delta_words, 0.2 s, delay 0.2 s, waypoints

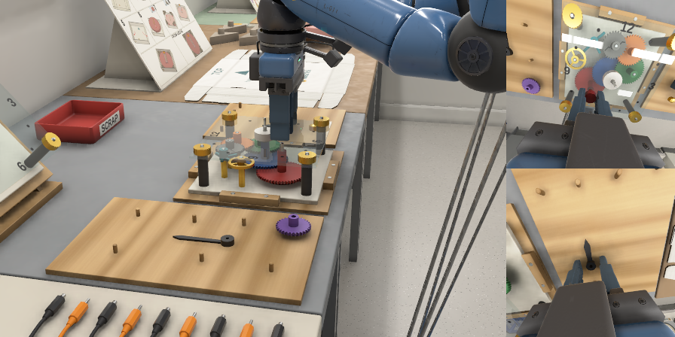R 60 418 1166, 0 100 0, 22 0 97, 34. L 39 342 921, 0 100 0, 22 0 97, 21. Base. Camera 440, -1 40 91, 100 1 0

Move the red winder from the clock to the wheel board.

R up 20 tipaway 0 L up 15 tipaway 0 close 21 B500500500
